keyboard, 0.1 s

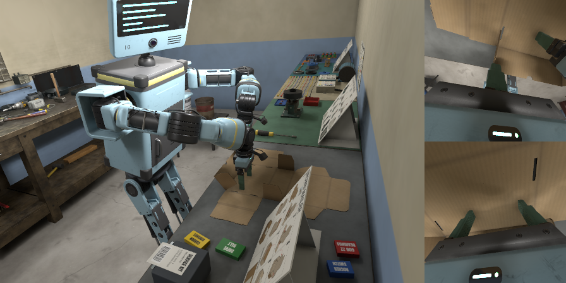R 81 653 990, 0 100 0, -39 0 -92, 95. L 84 567 1154, -15 99 8, -41 1 -91, 0. Base. Camera 1548, -4 42 91, 100 9 0

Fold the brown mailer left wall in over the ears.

L> d16 r4 w1 k1 l2
